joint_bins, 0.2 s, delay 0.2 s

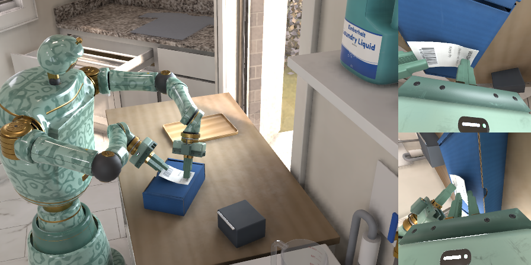R joints 94 7 -102 119 79 -137 73, 479 7 95, 82 -6 -57, -57 1 -82, 14. L joints 99 19 -94 77 126 -77 -17, 568 1 86, -1 -43 -90, 100 -4 1, 0. Torso joints 258. Base. Camera 1029 -1332 1057, -26 83 -49, 96 27 -3

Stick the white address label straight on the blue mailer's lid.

150 126 114 145 148 129 155 33 131 129 128 130 130 126 131 1 128 128 128 128
